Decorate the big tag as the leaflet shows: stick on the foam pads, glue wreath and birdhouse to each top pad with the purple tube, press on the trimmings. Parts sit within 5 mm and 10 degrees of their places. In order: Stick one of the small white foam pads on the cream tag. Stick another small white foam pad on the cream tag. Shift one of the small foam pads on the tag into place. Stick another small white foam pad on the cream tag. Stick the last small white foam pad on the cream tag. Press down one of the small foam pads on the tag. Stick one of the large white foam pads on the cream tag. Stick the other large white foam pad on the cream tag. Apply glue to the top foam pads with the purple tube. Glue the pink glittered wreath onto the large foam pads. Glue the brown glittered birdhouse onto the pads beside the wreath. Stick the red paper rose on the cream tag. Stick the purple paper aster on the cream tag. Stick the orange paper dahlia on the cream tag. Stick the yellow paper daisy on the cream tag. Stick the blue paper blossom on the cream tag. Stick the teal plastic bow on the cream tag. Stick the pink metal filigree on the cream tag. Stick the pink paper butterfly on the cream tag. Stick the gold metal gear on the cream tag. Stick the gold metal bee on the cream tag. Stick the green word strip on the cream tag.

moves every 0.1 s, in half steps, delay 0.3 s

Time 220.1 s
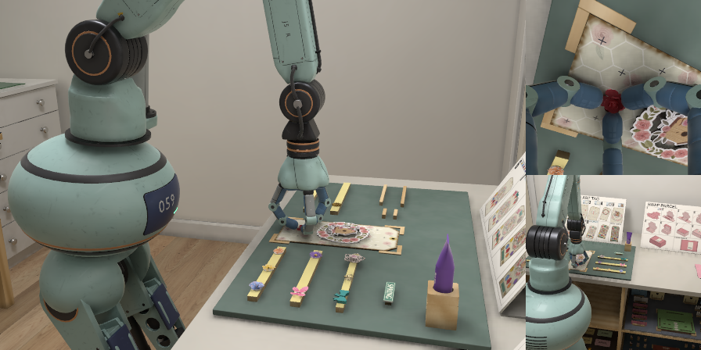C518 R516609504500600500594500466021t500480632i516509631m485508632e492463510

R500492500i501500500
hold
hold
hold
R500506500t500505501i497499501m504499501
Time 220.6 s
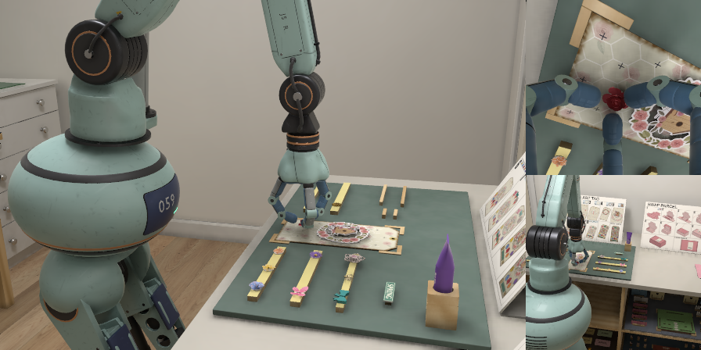C518 R516607504500600500594500466023t500480632i517509632m484508632e490461511

R500510500
R500512500t500505501i496499501m504498501
R500512500t500504500i496498500m504497500
R500508500t500504500i499500500m504497500
R500508500t500501499i498499499m502499499
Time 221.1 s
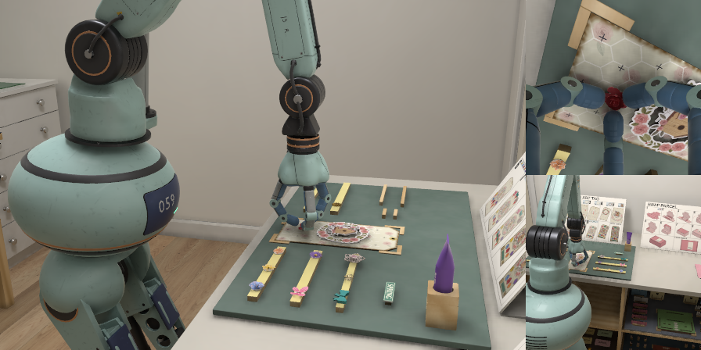C518 R516609504500600500594500466015t500484633i514508633m487508633e492462511

Rt500502498i497498497m503498497
hold
R500508500i497498498
Ri497498499
hold
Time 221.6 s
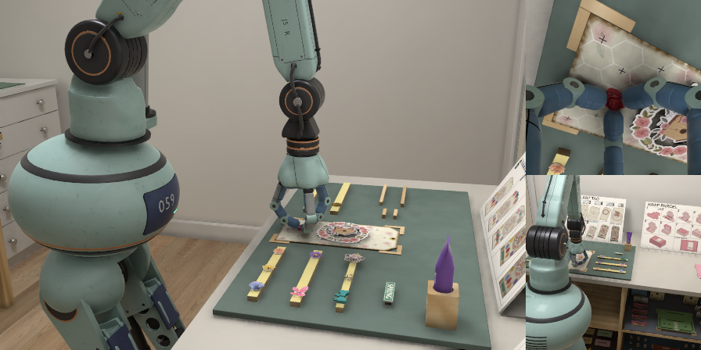C518 R515609504500600500594500466015t500485632i514509632m487508632e492463510

hold
R500504500500498500500
R500502500500494500500
R500500500500490500500
R500500500500488500500
R500502500t500501500m504498498
R500504500i497497498
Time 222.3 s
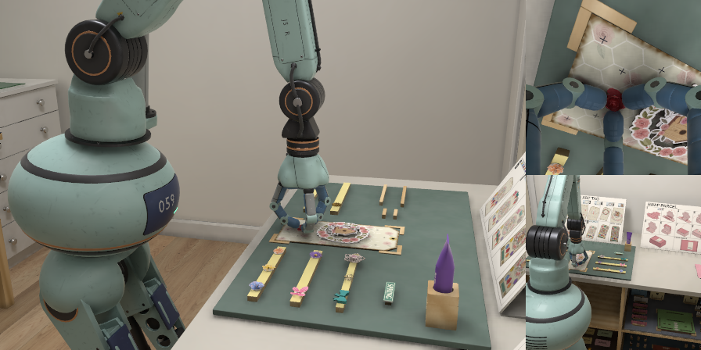C518 R516609504500600500595500470015t500485632i514509633m487507632e492463510

R500508500
R500512500
hold
hold
hold
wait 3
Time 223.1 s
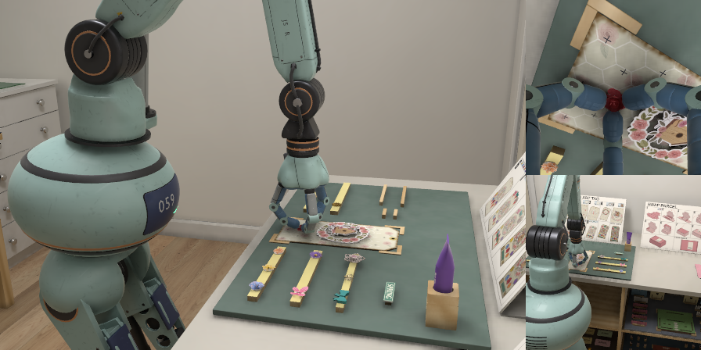C518 R516609504500600500596500473015t500485631i514509632m487507632e492463510

hold
R500508500t500501500i499498499m502499499
R500504500t500501500i499500500m501500500
R500502500t500498500i502501500m498501500
R500500500t500495500i504502500m496502500
Rt500493500i506503500m494504500
R500498500t500495501i506503501
R500498500t500497501i503501501m497502501
R500498500i501500500
R500498500i500499500
